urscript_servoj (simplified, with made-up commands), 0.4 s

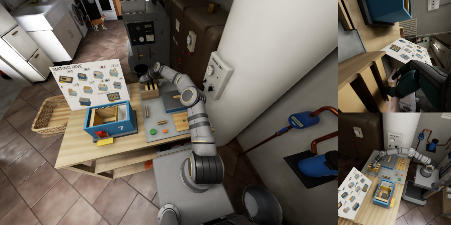R joints 14 69 48 47 -6 41 -104, 707 152 127, 58 0 -82, 0 100 0, 13, tips 13 21 105, 13 57 105, 5 36 62. Torso joints 533. Base. Camera 11 141 695, 56 -14 -82, -24 -97 0
servoj([0.2448, 1.1988, 0.8405, 0.8174, -0.1061, 0.7118, -1.8130])
rq_move(213)
set_thumb([0.013, 0.021, 0.105])
set_index([0.013, 0.057, 0.105])
set_middle([0.005, 0.036, 0.062])
set_torso([0.533])
set_base([0.000, 0.000, 0.0000])

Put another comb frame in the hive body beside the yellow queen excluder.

servoj([0.2463, 1.2230, 0.8399, 0.8318, -0.1068, 0.6810, -1.8295])
rq_move(212)
set_index([0.013, 0.058, 0.105])
set_middle([0.005, 0.037, 0.062])
set_base([0.000, 0.000, 0.0001])
